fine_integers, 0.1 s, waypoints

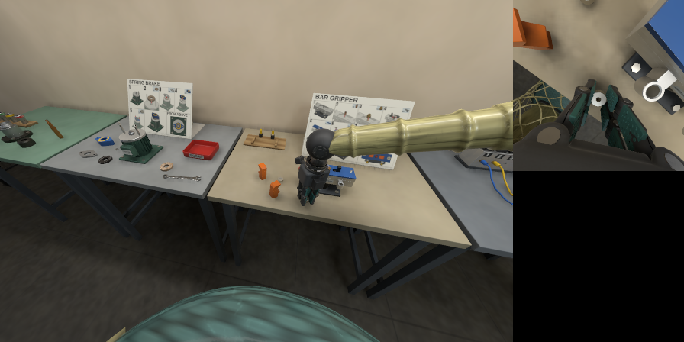R 572 -60 36, 0 0 -100, 43 -90 0, 21. Base. Camera 133 20 532, 72 18 -67, 24 -97 0
57218,-6000,3570,-30640,-6909,-82,2072,0,0,0

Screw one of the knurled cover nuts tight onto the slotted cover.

57141,-5928,6124,-30655,-6906,-74,0,17,3,8
